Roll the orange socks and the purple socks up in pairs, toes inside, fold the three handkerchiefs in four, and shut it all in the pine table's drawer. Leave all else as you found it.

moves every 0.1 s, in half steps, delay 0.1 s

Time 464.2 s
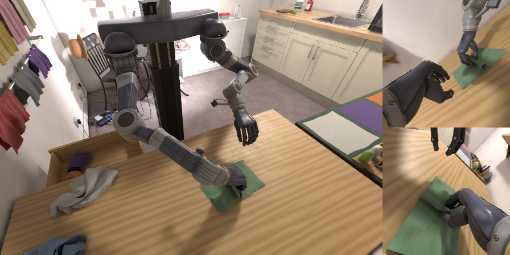C543 R536665344507600503590492544003t516540621i521557624m504559624r488557622l473559609e445602366 L554645384510591459477542588029t515475625i521431626m504431625r487430622l472428609e582621497

R503500503m500499500
Rt500503500i500498500m500498500r500498500l500499500
R501500503l500498500
R501500503i499497499m500498500
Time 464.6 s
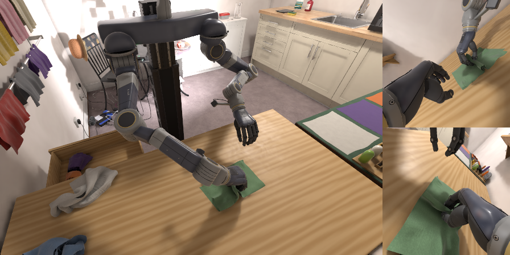C543 R537665344508600503589491544002t516540622i521556624m504558624r488555622l473557609e446602366 L554645384510591459477542588029t515475625i521431626m504431625r487430622l472428609e582621497

Rt501504499i499496499m500497500r500498500l500498500
hold
Rt501505498l500499500
Ri500496499m500498499r500498500l500499500
Rl500499500
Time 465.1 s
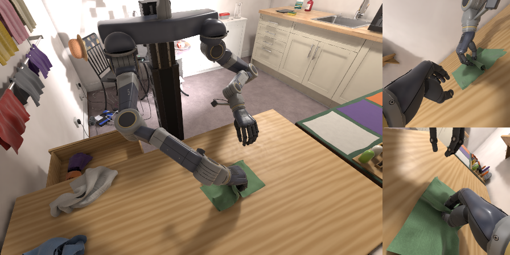C543 R537665344508600503589491544001t515540622i520556624m504556625r488553622l472555609e446602366 L554646384510591459477542588029t515475625i521431626m504431625r487430622l472428609e582621497

Rm500498499
hold
R497500501
R497492501
R496482500
R496476500
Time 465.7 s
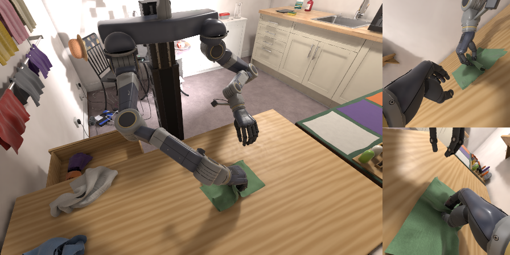C543 R537664344508600503589491544000t516540622i521555625m504556624r488552622l472554609e446602366 L554646384510591459477542588029t515475625i521431626m504431625r487430622l472428609e582621497

R497474501
R499474502
R499474502
R497476501
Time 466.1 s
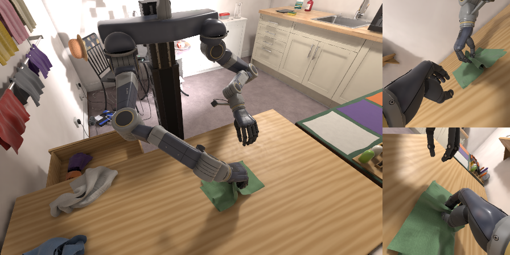C543 R537659344508600503589492544000t516540622i521555625m504556624r488552622l472554609e445600365 L554645384510591459477542588029t515475625i521431626m504431625r487430622l472428609e582621497

R497476501
R497476501e501482494
R497476501
hold
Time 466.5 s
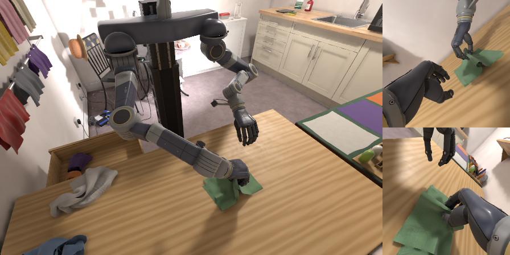C543 R537654344508600503589491544000t516540622i521555625m504556624r488552622l472554609e444597364 L554645384510591459477542588029t515475625i521431626m504431625r487430622l472428609e582621497

R498494504
hold
hold
hold
R494484504501504498500
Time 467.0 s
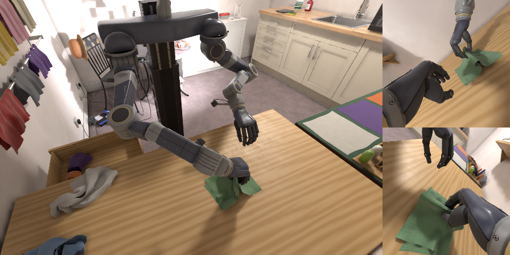C543 R537653344508600503589491544000t516540622i521555625m504556624r488552622l472554609e443596364 L554646384510591459477542588029t515475625i521431626m504431625r487430622l472428609e581621497

R490470507501508498500
R489464506501512498500
R489464506501512498500
R490464509501510498500
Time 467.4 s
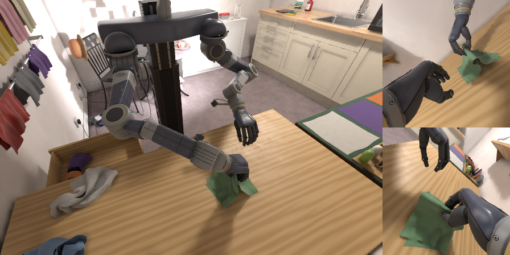C543 R536648345509600503592490539000t516540622i521555625m504556624r488552622l472554609e439595362 L554646384510591459477542588029t515475625i521431626m504431625r487430622l472428609e581621497

R490464507501510498500
R490466507501512498500e476482494
R490466509501512498500e476478494
R490464509501510498500e478478495
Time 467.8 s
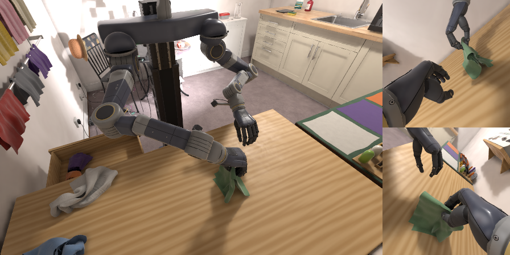C543 R534640347511599503594489531000t515540622i521555625m504556624r488552622l472554609e433592361 L554646384510591459477542588029t515475625i521431626m504431625r487430622l472428609e581621497

R490464507502510496500
R490464507501512498500
R489464506501512498500
R490466509501510498500
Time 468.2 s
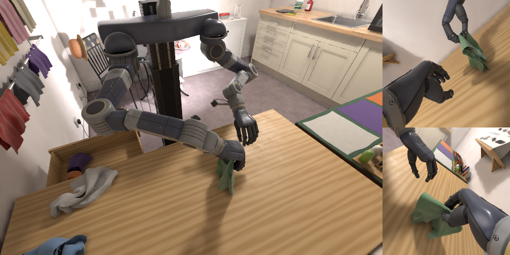C543 R533632348512599502597487522000t515540622i521555625m504556624r488552622l472554609e428587360 L554646384510591459477542588029t515475625i521431626m504431625r487430622l472428609e582621497

R490468507501510498500
R493480506
R497492503
hold
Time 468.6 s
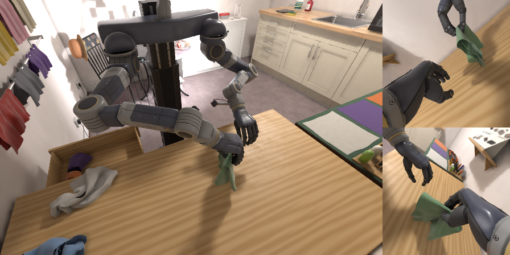C543 R531626349514599502598486516000t515540622i521555625m504556624r488552622l472554609e424584360 L554645384510591459477542588029t515475625i521431626m504431625r487430622l472428609e582621497

hold
hold
hold
hold
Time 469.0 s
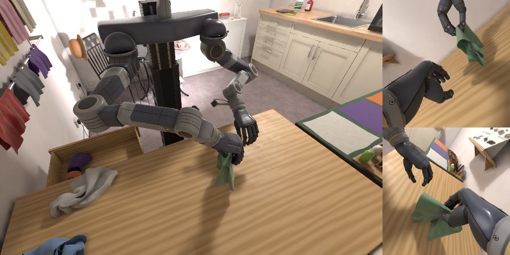C543 R531626349514599502598486516000t515540622i521555625m504556624r488552622l472554609e424584360 L554646384510591459477542588029t515475625i521431626m504431625r487430622l472428609e582621497

hold
hold
hold
R474500515500504500500 L502494510502500501500t500501500i500499500m500499500l500499500
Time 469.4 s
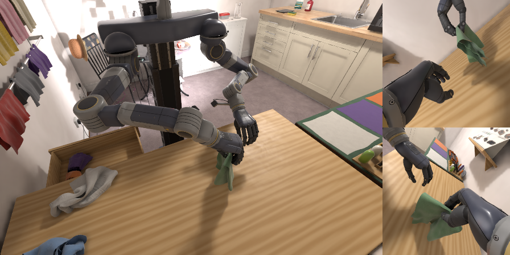C543 R531626349514599502598486516000t515540622i521555625m504556624r488552622l472554609e424584360 L554646384510591459477542588029t515475625i521431626m504431625r487430622l472428609e582621497

R449502526500508500500e443492505 L506488516504500502500t500502500m500498500r500499500
R440502532500508500500e435488508 L507484518504500500500
R440502532500508500500 L504484519504500500500i500499500r500499500l500499500
R441502530499508502500 L507486518505500502500
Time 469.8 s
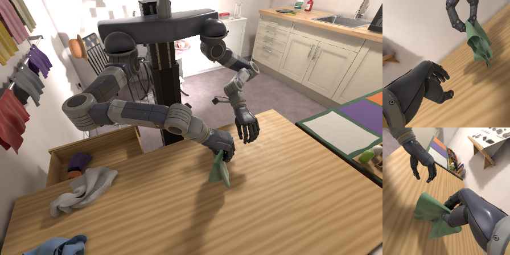C543 R523627353514599501598486512000t515540622i521555625m504556624r488552622l472554609e414582361 L555644387510592461477540589032t515477625i521430626m504430625r487429622l472428609e583618499

R443502529501508503500 L508486517505500502500t500501500i500499500m500499500r500499500l500498500
R443504529501508503500e446490518 L507486518504500500500
R442504531500508500500e442488522 L507486518504500500500t500502500i500499500r500499500
R442502531500508500500 L507486518505500502500t500501500
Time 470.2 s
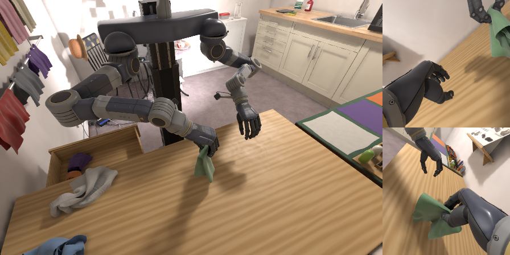C543 R510628360513599501599487505000t515540622i521555625m504556624r488552622l472554609e401581365 L557641391509593465477537590033t515477625i521429626m504429625r487428622l472426609e586613501

R442502531501508503500 L507486518505500502500t500501500i500498500m500499500r500499500l500499500
R443502529501508503500 L507486518504500500500
R443502529499508502500e443492534 L509486519504500500500t500501500m500499500r500498500
R442504531499508502500e449490536 L509486519505500502500
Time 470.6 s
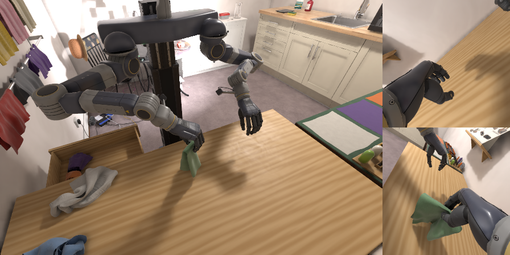C543 R498628366512599500599488499000t515540622i521555625m504556624r488552622l472554609e388579371 L559638395508594468477533592036t515478625i521427626m503428625r487427622l472425609e588607504

R442504531502506501500e449492541 L507486518505500502500t500502500i500499500m501499500l500499500
R442502531502506501500 L507486518504500502500
R442502531499508502500 L507488518504500500500m500498500r500499500l500498500
R444504532499508502500 L507486518504500500500m500499500
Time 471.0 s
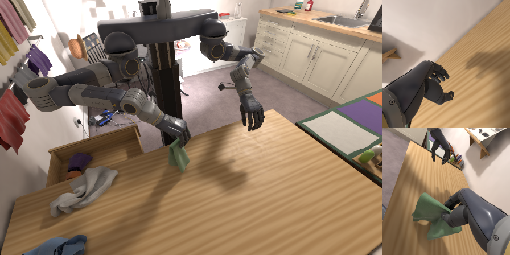C543 R485629373512599499599488493000t515540622i521555625m504556624r488552622l472554609e376577381 L561635399506596472476529593038t514480624i521426626m504427625r487426622l472424609e589601507

R448504527502508501500 L508486517504500502500
R468502518 L504492511504500502500
hold
R500500500499500502500
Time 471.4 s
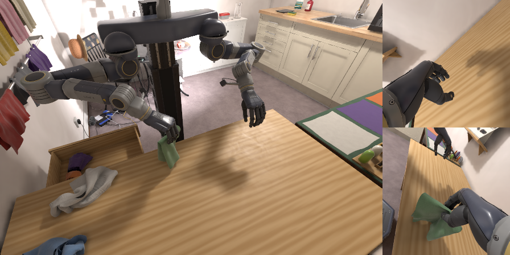C543 R475630379511599499599489488000t515540622i521555625m504556624r488552622l472554609e367578392 L562633402506597475476526593039t514480624i521426626m504426625r487425622l472423610e590595510

hold
R499498502
L498498504
hold
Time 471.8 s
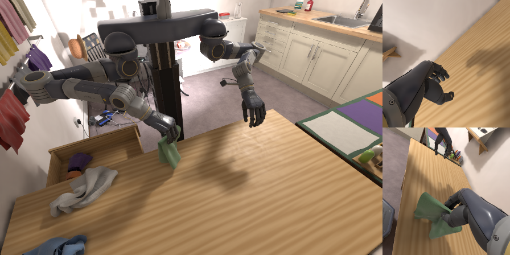C543 R475630378510599498599490488000t515540622i521555625m504556624r488552622l472554609e367577392 L563633402506597475476526594039t514480624i521426626m504426625r487425622l472423610e590595509

hold
L499498502
hold
hold
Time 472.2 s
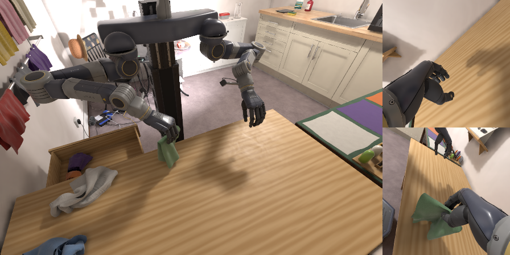C543 R475630379510599498599490488000t515540622i521555625m504556624r488552622l472554609e367577392 L562633402506597475476526594039t514480624i521426626m504426625r487425622l472423610e590595510

hold
B500500499
L499500502 B500500494
B500500485
